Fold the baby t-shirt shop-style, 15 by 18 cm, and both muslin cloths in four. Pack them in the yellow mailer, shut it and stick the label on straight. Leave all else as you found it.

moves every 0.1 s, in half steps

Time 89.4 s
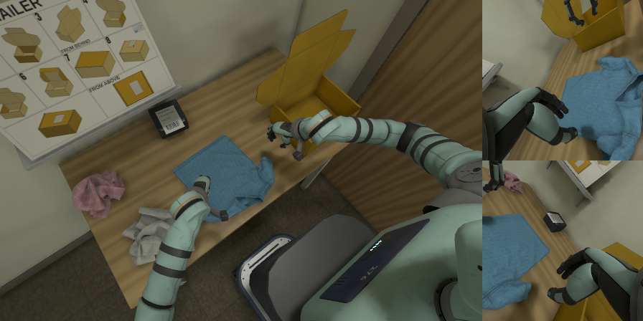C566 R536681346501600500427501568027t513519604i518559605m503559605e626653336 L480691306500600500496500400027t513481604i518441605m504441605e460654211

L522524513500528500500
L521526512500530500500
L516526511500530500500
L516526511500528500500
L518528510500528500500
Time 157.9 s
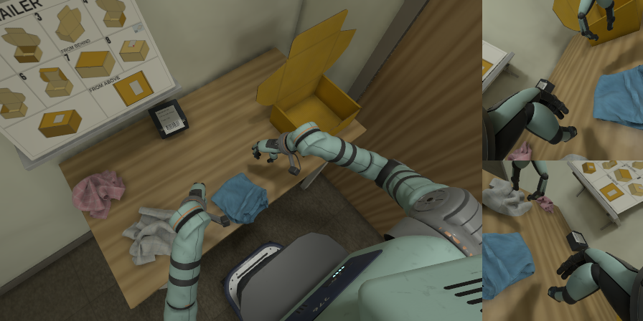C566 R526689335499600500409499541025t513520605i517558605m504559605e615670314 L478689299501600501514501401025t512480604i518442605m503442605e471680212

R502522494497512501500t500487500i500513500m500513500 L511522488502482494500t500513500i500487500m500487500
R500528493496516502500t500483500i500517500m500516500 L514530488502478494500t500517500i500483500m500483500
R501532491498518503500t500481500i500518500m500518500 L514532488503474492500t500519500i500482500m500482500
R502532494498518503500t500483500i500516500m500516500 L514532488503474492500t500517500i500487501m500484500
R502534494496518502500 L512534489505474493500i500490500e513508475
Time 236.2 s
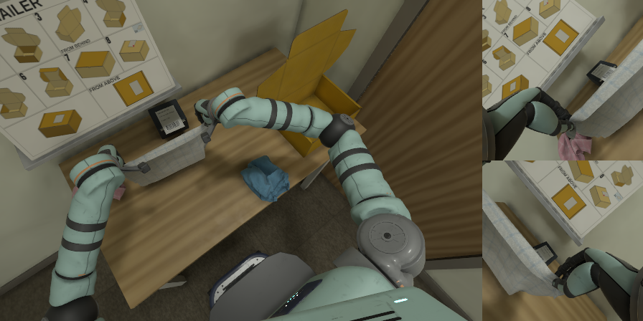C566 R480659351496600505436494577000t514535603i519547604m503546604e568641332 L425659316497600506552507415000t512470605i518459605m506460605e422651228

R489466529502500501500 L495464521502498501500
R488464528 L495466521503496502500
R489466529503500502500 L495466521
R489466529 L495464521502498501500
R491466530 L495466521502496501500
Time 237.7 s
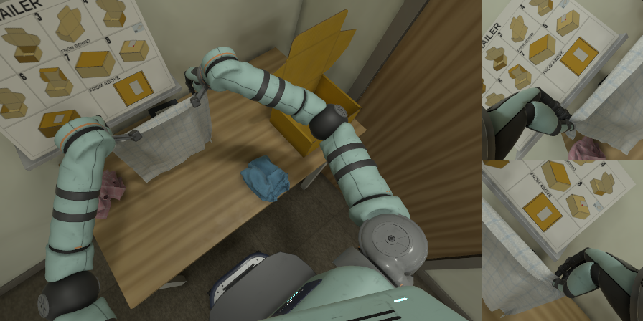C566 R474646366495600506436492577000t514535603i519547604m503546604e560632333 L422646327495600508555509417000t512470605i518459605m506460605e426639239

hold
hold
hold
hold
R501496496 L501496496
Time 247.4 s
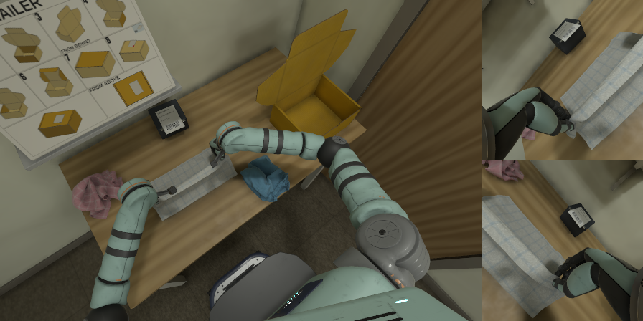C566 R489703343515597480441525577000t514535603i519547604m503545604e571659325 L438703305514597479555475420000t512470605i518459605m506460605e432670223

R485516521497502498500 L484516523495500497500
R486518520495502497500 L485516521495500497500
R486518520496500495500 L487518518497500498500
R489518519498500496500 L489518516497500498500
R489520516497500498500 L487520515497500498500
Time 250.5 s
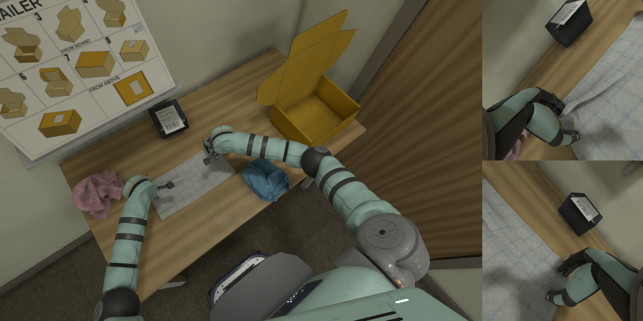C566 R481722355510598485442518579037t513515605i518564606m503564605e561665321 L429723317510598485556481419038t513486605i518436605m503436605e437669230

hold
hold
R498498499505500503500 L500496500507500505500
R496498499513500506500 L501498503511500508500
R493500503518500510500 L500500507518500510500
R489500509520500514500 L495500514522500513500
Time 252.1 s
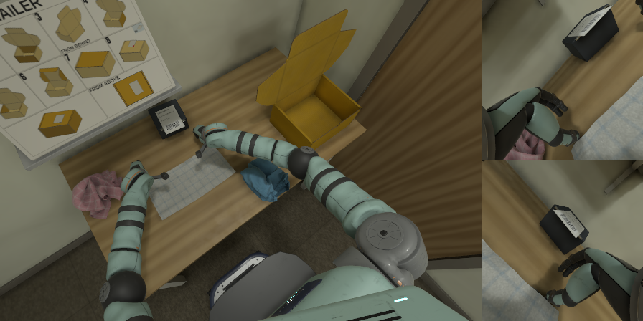C566 R469721370497600504441495580037t513515605i518564606m503564605e551663319 L419721332497600505557506418038t513486605i518436605m503436605e441664238

R506450492 L499450487e473492486
R508448491e517482517 L500448486
R508454491500496500500 L500454486500504500500
R510462490498494499500 L501462484498506499500
R511466488498492499500 L503466482498508499500
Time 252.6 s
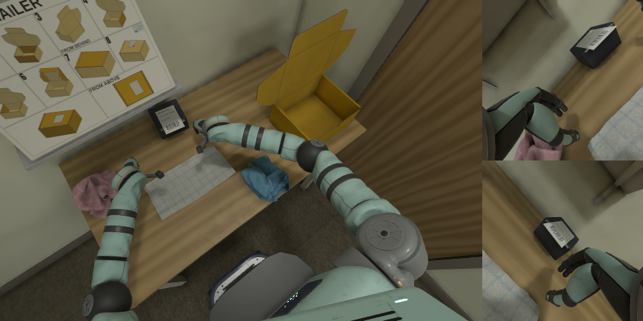C566 R471709368497600504439495579037t513515605i518564606m503564605e557659323 L419709329497600505555506417038t513486605i518436605m503436605e434663233

R512468486498490499500 L505468482498510499500
R513470485498488499500 L506470480498510499500
R514470483498488499500 L509470477500510500500
R516470480498488499500 L510470475500510500500
R519470479498490499500 L509470472498510499500
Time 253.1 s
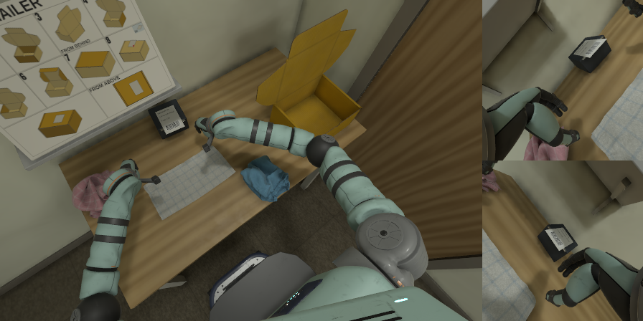C566 R475701364498600503431496572037t513515605i518564606m503564605e564657326 L420701324498600504547505412038t513486605i518436605m503436605e429663227

R520472478498490499500 L512472469498510499500
R521474473498488499500 L513474468498510499500
R524474473498488499500 L516474467498510499500
R525474471498488499500 L517476465498510499500
R526476469498490499500 L516478463497510501500
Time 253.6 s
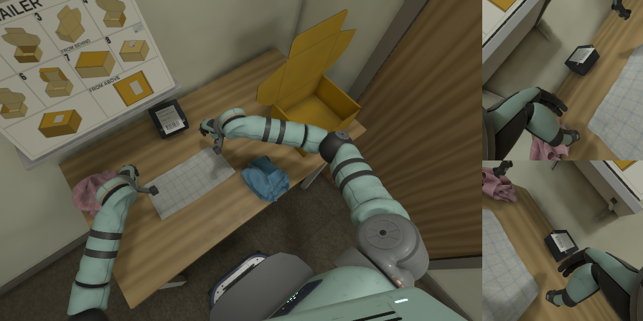C566 R481695358498600502423497564037t513515605i518564606m503564605e573655328 L424695315499600503538504407038t513486605i518436605m503436605e424663219

R527478468499490497500 L517478461497512501500
R528480466498488499500 L519480459498512499500
R532482464498488499500 L520482458498510499500
R533484462498488499500 L524482456498510499500
R533484462498490499500 L523484453497510498500
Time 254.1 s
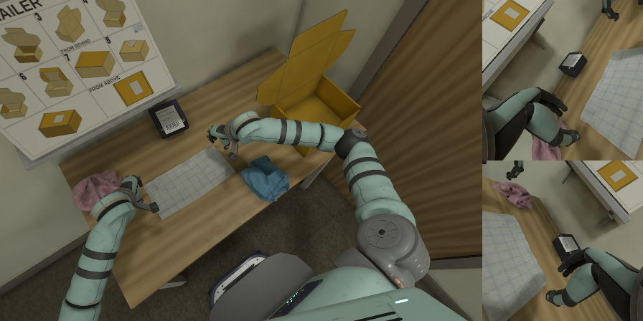C566 R490690349499600501417499555037t513515605i518564606m503564605e583652328 L430690304499600502528502404038t513486605i518436605m503436605e420663210

R536486459498490499500 L524486451497510498500
R534488458498488499500 L524490451498510499500
R528492466498490499500 L520492460498508499500
R522494476498494499500 L515496471498506499500
R512496486 L507496486
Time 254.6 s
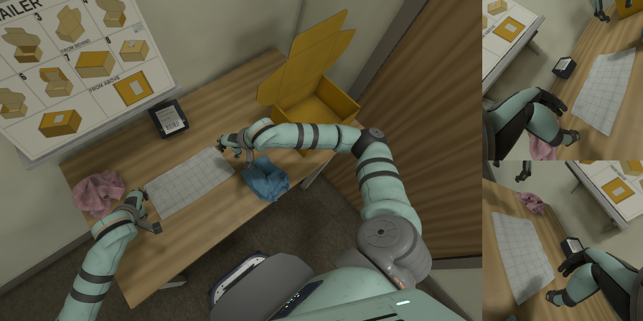C566 R498688340500600501412500548037t513515605i518564606m503564605e593650327 L436688293500600501520501402038t513486605i518436605m503436605e417663202

hold
L501498498
hold
R498496496t500503500i500497500m500498500 Lt500496500i500503500m500503500
R489494495500494500500t500504499m500499500 L501494498500506500500i500502500m500501500
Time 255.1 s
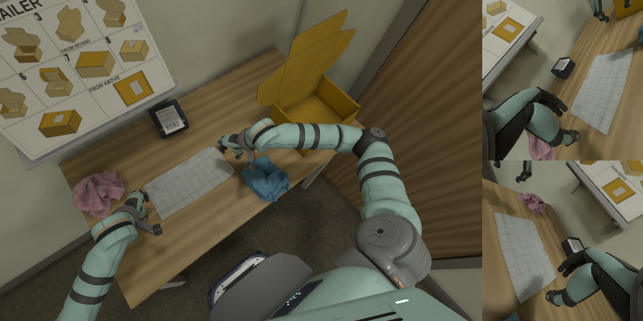C566 R498688339500600500412500548036t513515605i518564606m503564605e593650327 L436688293500600501520501402037t513485605i518436605m503436605e417663202

R479492492500488500500t501511498i500493499m500497500 L503492499500514500500t500489498i500506499m500503499
R465490488500482500500t500502500i500499500m501500500 L502488501500520500500t500498500i500501500m500501500
R454486485500476500500t500508499i500494499m500497500 L502486501500526500500t500492498i500506499m500503499
R450486485500474500500t499496501i500501500m500499500 L503486502500530500500t500504501i500499501m500501501
R450486485500474500500i500501500 L503486502500530500500
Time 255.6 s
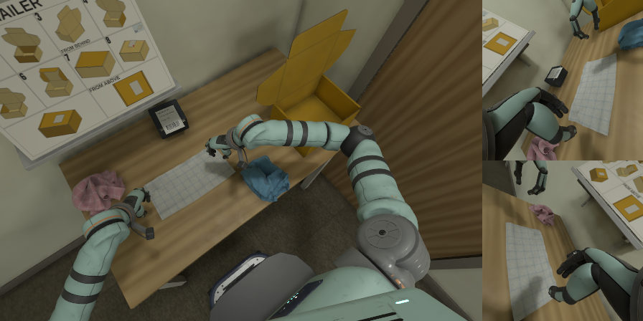C566 R488686336500600500405501531024t513523604i518558605m504561605e583650329 L437686294500600500499500400024t513477604i518442605m503439605e416661202

R450486485502474501500 L504486501500530500500
R450484485502474501500 L504484501500528500500t500502500
R451484486500474500500 L504484501500528500500
R453486484500474500500 L503486502501530498500
R451486483500476500500 L505486503501530498500
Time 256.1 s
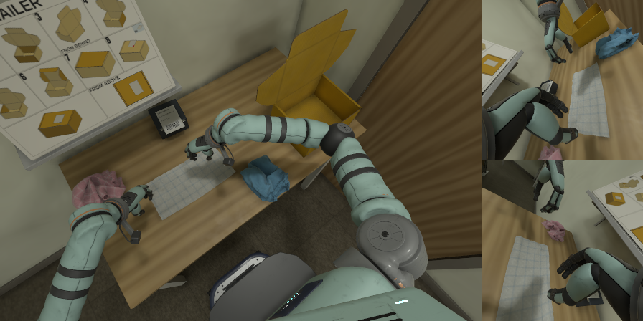C566 R475683333501600500400501509030t512518605i518560605m503561605e569649330 L438683295500600500474500403030t513482604i518439606m503439606e415658204

R450486485499476502500 L505486503500528500500
R451486486501474503500 L504486501500528500500
R451484486502474501500 L504486501500530500500
R451484486500474500500 L504486501500530500500
R451486486500474500500 L503486502500528500500
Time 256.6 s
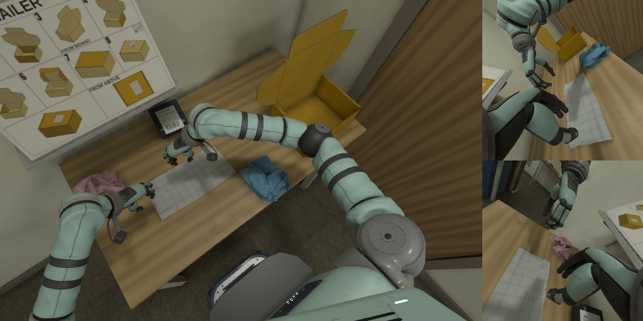C566 R461680328501600500401501484030t512518605i518560605m503561605e554647328 L438680296500600500448500415030t513482604i518439606m503439606e414655208

R450486485502476501500 L505484503500528500500
R453486484502476501500 L506486502500530500500
R453484484499474502500 L506486502500530500500
R454484485499476502500 L506486502499528502500
R462488488502480501500 L504488501499522502500
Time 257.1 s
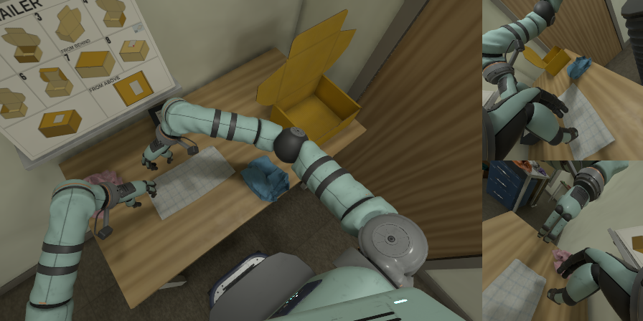C566 R446676324500600499409500458030t512518605i518560605m503561605e537643322 L439676297500600500424500435030t513482604i518439606m503439606e415652214

R474492492502486501500 L503490499500516500500
R489494495
R499494497502498501500
hold
R504496498500500500500
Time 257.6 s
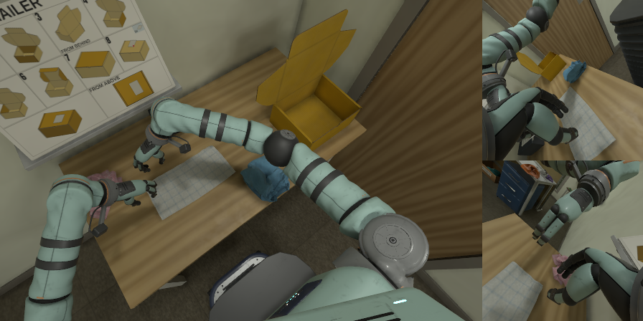C566 R442676323500600500412500452030t512518605i518560605m503561605e531641319 L439675297500600500420500440030t513482604i518439606m503439606e415651215

hold
hold
R503498499 L503498499
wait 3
R504500498 L503502499
R504512498e496522499 L502512501e497508505
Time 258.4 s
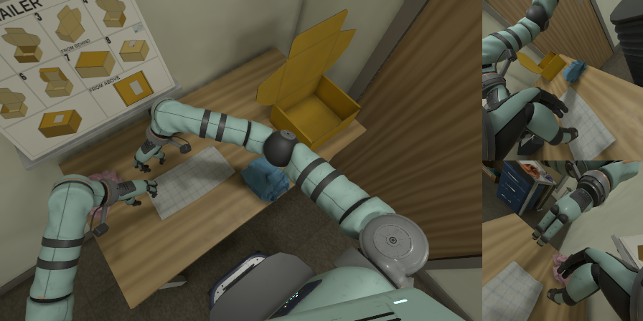C566 R442676323500600500412500452030t512518605i518560605m503561605e531641319 L440676297500600500420500440030t513482604i518439606m503439606e415651215

R503528499e495542504 L502526501e489518505
R502542501498500499500e494554508 L500540500e485530504
R502548501e496560509 L500548500498500499500e485538504
R503550499e498560510 L501548498e487540505
R504542498e499554512 L504542498e487538505
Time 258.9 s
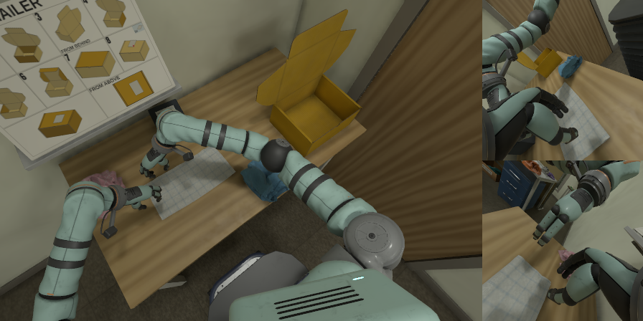C566 R442690323501600499412500452030t512518605i518560605m503561605e531656321 L439690297501600499420500440030t513482604i518439606m503439606e412660215

R504534498e498550513 L504536498e487536505
R503534499e497548515 L504534498e485538507
R503536499e496550517 L501536498e485540507
R501538498e496552517 L500538500e485540507
R501536498e497550518 L501536498e484540509
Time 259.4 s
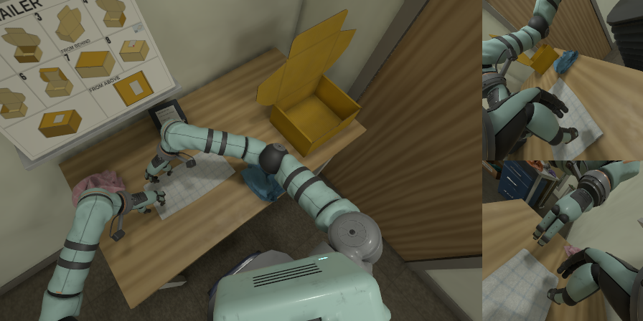C566 R442700323501600499412500452030t512518605i518560605m503561605e532670326 L439700297501600499420500440030t513482604i518439606m503439606e407670216

R504534498e498548520 L504534498e484538509
R504534498e498548520 L504534498e483538507
R504530498e498546520 L503530499e483536507
R504520498e497538522 L501522498502502501500e482530509
R504506498502500501500e496522519 Le485514507
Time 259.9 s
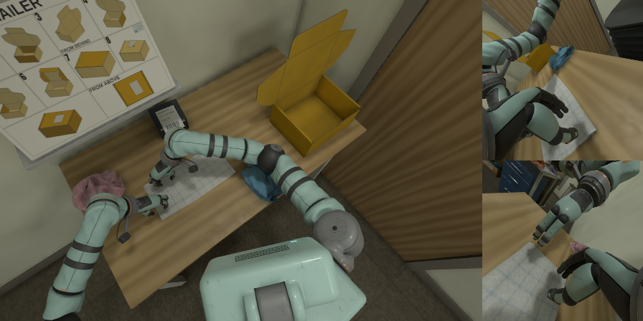C566 R442710323501600500412500452030t512518605i518560605m503561605e532683332 L439710297500600500420500441030t513482604i518439606m503439606e402680216

R502496497e499506509 L504496498
hold
hold
hold
hold
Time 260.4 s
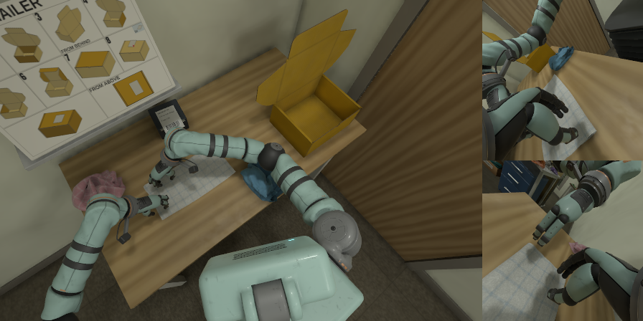C566 R442709322500600500412500452030t512518605i518560605m503561605e532683334 L440709297500600500419500441030t513482604i518439606m503439606e401680217

R492502502 L502502501
R480500501500498500500 L504500501
R467502502500496500500 L506502502
R459506503500496500500 L508506503
R462510503500496500500 L507510505
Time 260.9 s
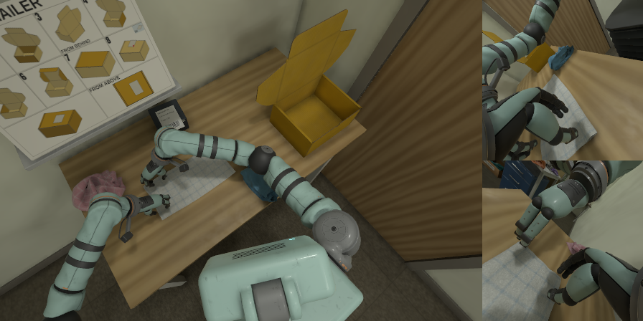C566 R434711323501600500414501449030t512518605i518560605m503561605e525682330 L441711298500600500419500441030t513482604i518439606m503439606e401680218

R466510503502496501500 L507512505
R472512502501496503500 L508514503500498500500
R476514500501496503500 L506514502
R482518502500496500500 L506516502
R487518501500496500500 L504518501
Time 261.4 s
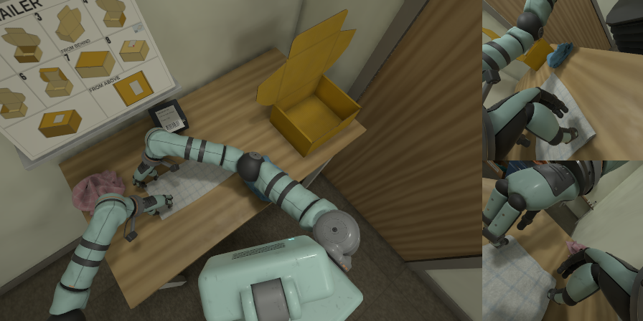C566 R427715324501600499416500446030t512518605i518560605m503561605e515680323 L442715299501600500420500440030t513482604i518439606m503439606e402683218

R496518499 L503520499
R501522498502498501500 L503524499
R504526498 L503528499
R503528499 L503530499501500503500
R503526499 L503526499
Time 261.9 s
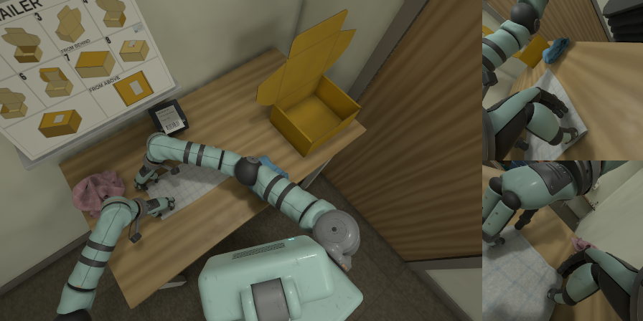C566 R425722324500600500417500445030t512518605i518560605m503561605e514682320 L442723299500600500420500440030t513482604i518439606m503439606e404688218

R504520498 L501518498500500500500
L501508498
L503500499
Rt501500500
Li500500499
R504500498i500501500 Lm500500499
L503500499
Rm500500501
R504502501i500501501
hold
